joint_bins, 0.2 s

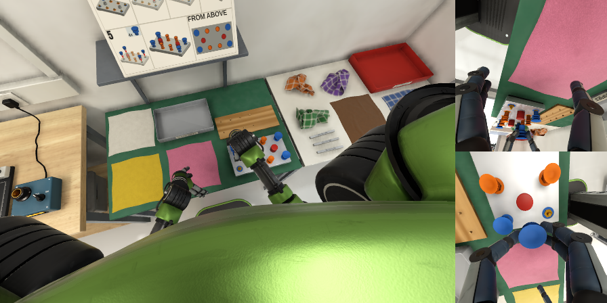R joints -21 -19 120 -15 -69 -155, 370 -135 924, -8 0 -100, -99 6 8, 27, tips 0 -22 144, 12 23 146, -12 22 146. L joints -36 -35 119 -30 -50 -104, 300 83 882, 12 -32 -94, 94 35 0, 126, tips 0 75 145, 12 -74 147, -12 -74 147. Torso joints 750. Base. Head -15 69. Camera 85 -14 1730, 35 -9 -93, -26 -97 0

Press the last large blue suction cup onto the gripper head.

123 116 133 125 134 135 25 128 128 128 128 128 128 128 128 128 128 128 128 128 128 128 255 128 128 128 128 128 128 128 128 128 128 128 128 128 128 128
